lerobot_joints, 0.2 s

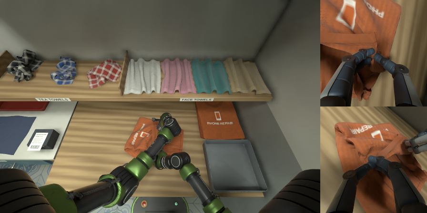R joints -31 -19 103 43 -58 35, 400 42 76, 68 39 -62, 67 -66 33, 0, tips 0 -1 144, 12 -4 144, -12 9 146. L joints -37 14 72 -49 -57 -135, 566 3 68, 20 31 -93, 98 -7 19, 0, tips 0 9 145, 12 -6 147, -12 -9 145. Torso joints 738. Base. Head 0 54. Camera 106 1 933, 58 0 -81, 0 -100 0
{"right_j1.pos": -30.9, "right_j2.pos": -19.1, "right_j3.pos": 102.5, "right_j4.pos": 42.6, "right_j5.pos": -58.3, "right_j6.pos": 34.5, "right_grip.pos": 0, "right_thumb_x.pos": 0.0, "right_thumb_y.pos": -1.2, "right_thumb_z.pos": 144.0, "right_index_x.pos": 11.5, "right_index_y.pos": -3.6, "right_index_z.pos": 143.7, "right_middle_x.pos": -11.5, "right_middle_y.pos": 9.2, "right_middle_z.pos": 145.9, "left_j1.pos": -37.5, "left_j2.pos": 14.0, "left_j3.pos": 71.8, "left_j4.pos": -49.1, "left_j5.pos": -57.1, "left_j6.pos": -134.8, "left_grip.pos": 0, "left_thumb_x.pos": 0.0, "left_thumb_y.pos": 9.1, "left_thumb_z.pos": 144.6, "left_index_x.pos": 11.5, "left_index_y.pos": -6.2, "left_index_z.pos": 147.5, "left_middle_x.pos": -11.5, "left_middle_y.pos": -9.4, "left_middle_z.pos": 145.2, "t1.pos": 737.8, "forward.pos": 0.0, "left.pos": 0.0, "turn_left.pos": 0.0, "pan.pos": 0.0, "tilt.pos": 54.5}

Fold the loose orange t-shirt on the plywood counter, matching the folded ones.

{"right_j1.pos": -31.0, "right_j2.pos": -19.0, "right_j3.pos": 102.5, "right_j4.pos": 42.6, "right_j5.pos": -58.2, "right_j6.pos": 34.6, "right_grip.pos": 0, "right_thumb_x.pos": 0.0, "right_thumb_y.pos": 28.4, "right_thumb_z.pos": 122.1, "right_index_x.pos": 11.5, "right_index_y.pos": -22.7, "right_index_z.pos": 131.0, "right_middle_x.pos": -11.5, "right_middle_y.pos": -18.9, "right_middle_z.pos": 131.1, "left_j1.pos": -37.4, "left_j2.pos": 13.9, "left_j3.pos": 72.0, "left_j4.pos": -49.0, "left_j5.pos": -57.0, "left_j6.pos": -134.9, "left_grip.pos": 0, "left_thumb_x.pos": 0.0, "left_thumb_y.pos": -23.1, "left_thumb_z.pos": 123.4, "left_index_x.pos": 11.5, "left_index_y.pos": 23.0, "left_index_z.pos": 130.4, "left_middle_x.pos": -11.5, "left_middle_y.pos": 14.4, "left_middle_z.pos": 132.1, "t1.pos": 737.8, "forward.pos": 0.0, "left.pos": -0.3, "turn_left.pos": 0.0, "pan.pos": 0.0, "tilt.pos": 54.5}
